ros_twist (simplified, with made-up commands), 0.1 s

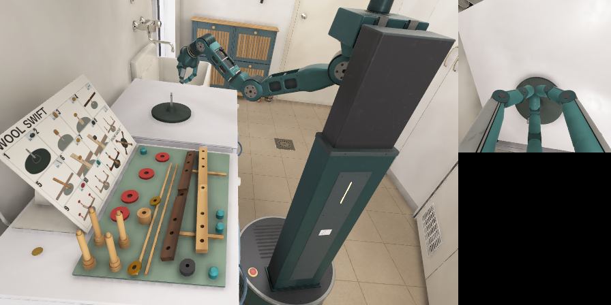R 485 531 138, 24 18 -95, -74 -61 -30, 5, tips 0 -10 153, 9 5 152, -9 5 152. Base. Camera -742 557 621, 79 -19 -58, -15 -98 12

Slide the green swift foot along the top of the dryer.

twist: {linear: {x: -0.116, y: 0.171, z: -0.010}, angular: {x: -0.03, y: 0.01, z: 0.28}}
gripper: {position: 0.005}
thumb: {thumb_x: 0.000, thumb_y: 0.000, thumb_z: 0.000}
index: {index_x: 0.000, index_y: 0.000, index_z: 0.000}
middle: {middle_x: 0.000, middle_y: 0.000, middle_z: 0.000}
cmd_vel: {linear: {x: 0.000, y: 0.000}, angular: {z: 0.00}}
